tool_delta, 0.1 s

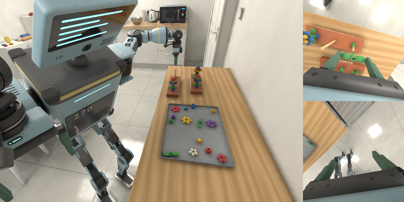R -239 284 171, 0 100 0, -64 0 -77, 110. L 176 466 1179, 1 100 0, 19 0 98, 75. Base. Camera 1429, -3 58 81, 100 5 0

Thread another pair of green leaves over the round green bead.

R500500500 L500500504500500500498 B500500500
